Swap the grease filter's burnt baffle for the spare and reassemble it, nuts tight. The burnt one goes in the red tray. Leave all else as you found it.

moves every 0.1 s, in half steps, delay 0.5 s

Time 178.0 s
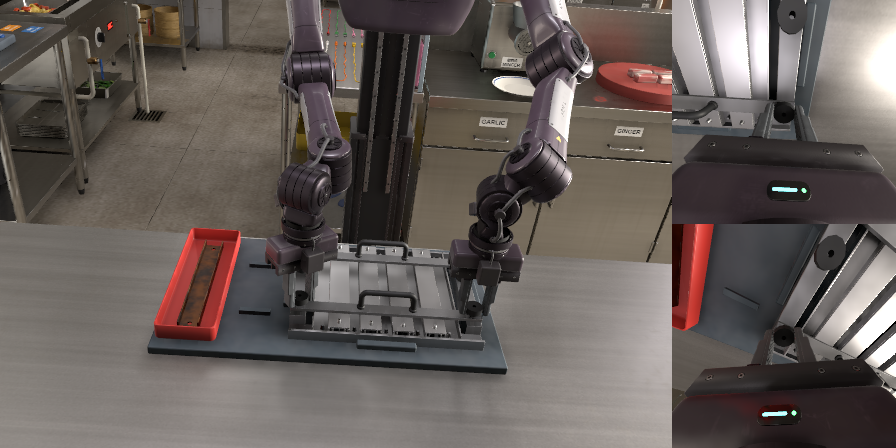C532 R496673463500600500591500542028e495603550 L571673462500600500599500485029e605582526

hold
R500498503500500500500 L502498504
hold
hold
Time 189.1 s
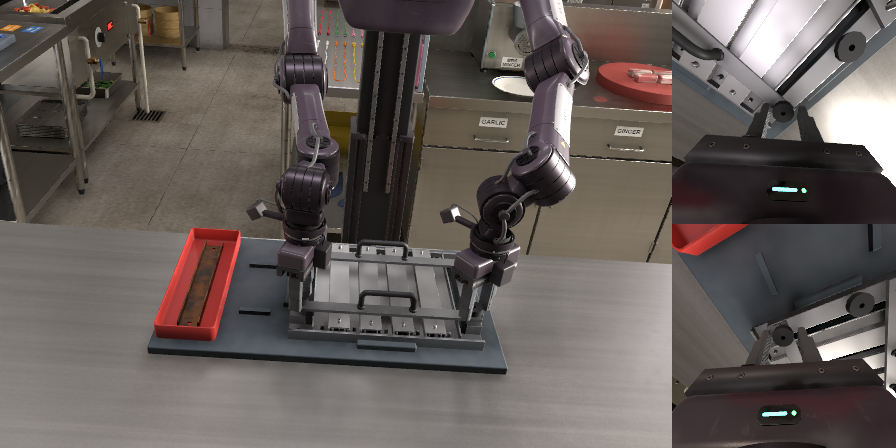C532 R497673464500600500521500598039e491605554 L572674462500600500573500569039e605585528

R500498503501384498500 L500498503500384500500
R502498504501384498500 L500498503500384500500
R500498503498384499500 L500498503500384500500
R500498503500384500500 L499496504500384500500
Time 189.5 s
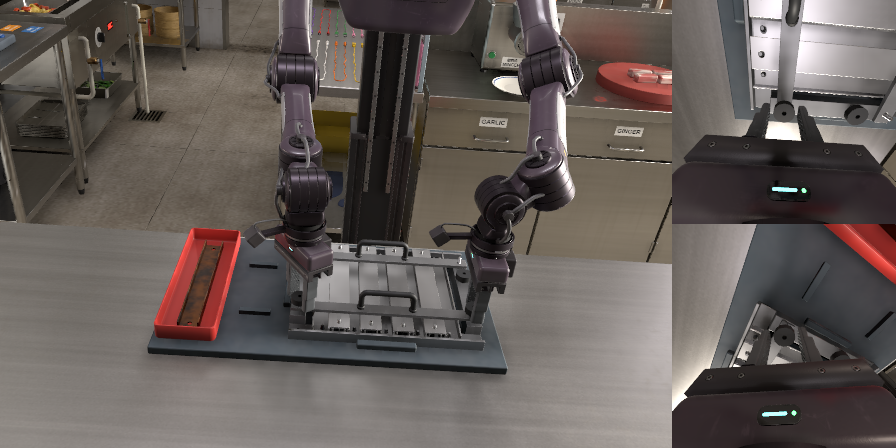C532 R497673463500600500445500584039e487606553 L572674462500600500503500600039e603590532

R500496503500384500500 L500496503498384499500
R500498503501384498500 L500498503498384499500
R500498503500384500500 L500498503500384500500
R500496503500384500500 L500498503500384500500
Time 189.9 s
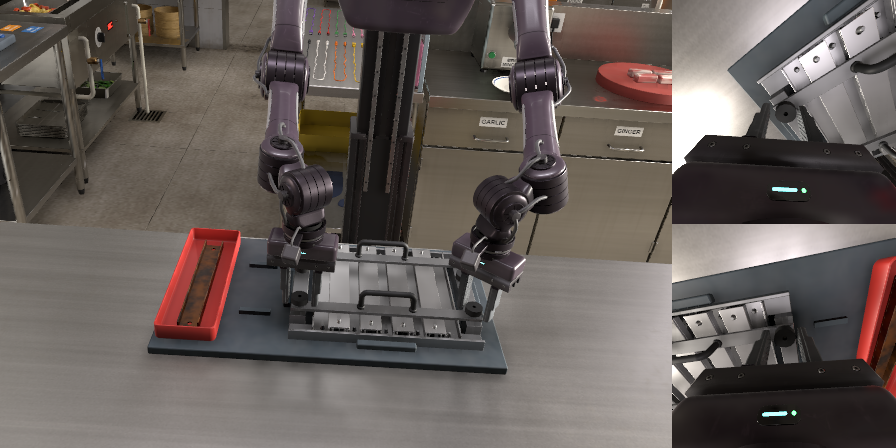C532 R497673463500600500400500498039e482603549 L572674462500600500417500555039e601596538

R500498503500384500500 L499498502498384499500
R500498503500384500500 L500498503498384499500
R500496503500384500500 L502498501497384500500
R500496503500384500500 L502498501499384502500
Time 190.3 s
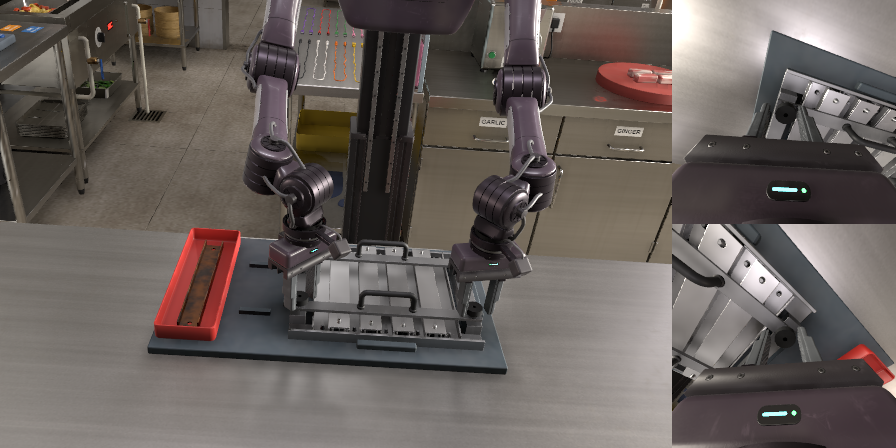C532 R497674463500600500439500421039e477598543 L572673462500600500405500469039e596602545

R502498504500384500500 L500498503500384500500
R500498503500384500500 L500498503501384498500
R499496504500384500500 L502498501498384499500e483492489
R500496503500384500500 L502498501498384499500
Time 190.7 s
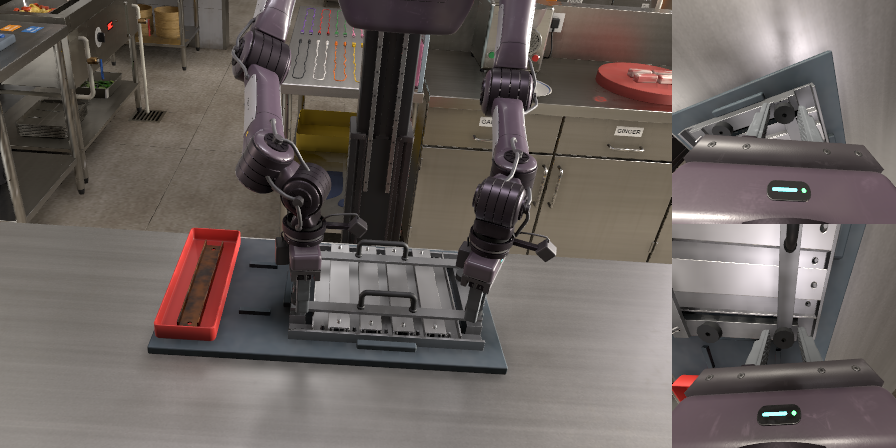C532 R497674463500600500524500403039e472592537 L572673462500600500465500406039e591605550

R503496503500384500500 L502498504500384500500
R502496504500382500500 L500496503500384500500
R499498504500390500500 L500498503500392500500e475480477
R500498503500434500500 L500498503501434498500
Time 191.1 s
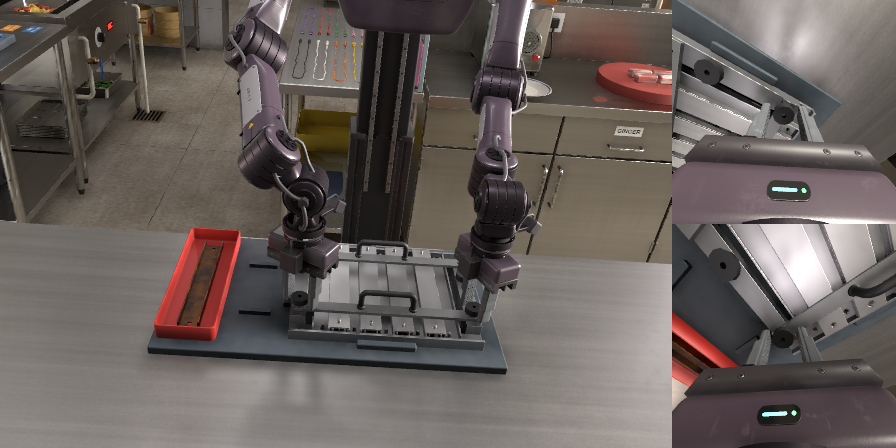C532 R497674463500600500591500458039e470586533 L572673462499600501551501414039e587605551

R502498504500478500500 L502498504501478498500
hold
hold
hold
